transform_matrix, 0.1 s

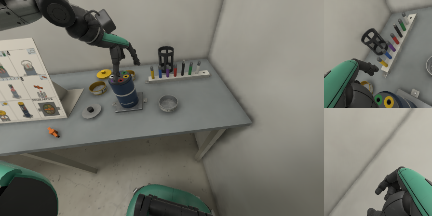R 481 -94 686, 58 0 -82, 82 -1 58, 17, tips 15 24 124, 15 70 126, 6 43 74, -10 40 66, -22 39 60. L 513 237 162, -1 1 -100, -96 27 1, 96, tips 16 16 121, 24 -106 124, 7 -106 126, -10 -40 66, -22 -40 59. Base. Head 13 38. Camera 188 20 385, 60 18 -78, 22 -97 -5
right matrix: 0.008 0.818 0.575 0.481 1.000 -0.009 -0.001 -0.094 0.005 0.575 -0.818 0.686; gripper: 0.017; thumb: 0.015 0.024 0.124; index: 0.015 0.070 0.126; middle: 0.006 0.043 0.074; ring: -0.010 0.040 0.066; little: -0.022 0.039 0.060
left matrix: -0.271 -0.963 -0.005 0.513 -0.963 0.271 0.007 0.237 -0.005 0.007 -1.000 0.162; gripper: 0.096; thumb: 0.016 0.016 0.121; index: 0.024 -0.106 0.124; middle: 0.007 -0.106 0.126; ring: -0.010 -0.040 0.066; little: -0.022 -0.040 0.059
base: 0.000 0.000 0.000
head: 0.225 0.659

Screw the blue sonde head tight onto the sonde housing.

right matrix: 0.008 0.818 0.575 0.481 1.000 -0.010 0.000 -0.095 0.006 0.575 -0.818 0.686; gripper: 0.018; index: 0.015 0.070 0.125; little: -0.021 0.039 0.060
left matrix: -0.105 -0.994 -0.007 0.497 -0.995 0.105 0.004 0.252 -0.004 0.007 -1.000 0.164; thumb: 0.015 0.013 0.123; index: 0.024 -0.105 0.124
